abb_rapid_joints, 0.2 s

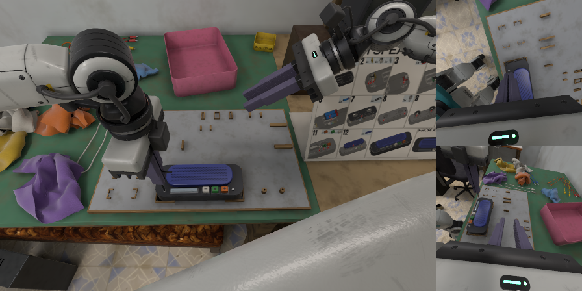R joints 72 83 -76 115 -57 48 -52, 454 -221 186, 31 71 -63, 93 -38 3, 26. L joints 95 18 -95 108 -87 85 155, 374 18 118, 0 0 -100, 91 -42 0, 2. Torso joints 374. Base. Head -21 54. Camera 138 -26 514, 55 -21 -81, -35 -94 0
T_ROB_R: MoveAbsJ [72.1,82.5,-76.4,114.5,-57.5,47.8,-52.1], vmax, fine, tool0;
T_ROB_R: g_MoveTo 26.1;
T_ROB_L: MoveAbsJ [94.8,17.9,-95.3,107.7,-87.0,84.9,154.6], vmax, fine, tool0;
T_ROB_L: g_MoveTo 2.2;
Set_torso [374.4];
Set_base [0.0,0.0,0.0];
Set_head [-20.6,54.1];

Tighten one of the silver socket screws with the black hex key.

T_ROB_L: MoveAbsJ [94.5,17.7,-95.5,107.4,-87.0,84.8,158.2], vmax, fine, tool0;
T_ROB_L: g_MoveTo 0.0;
Set_head [-20.7,54.1];
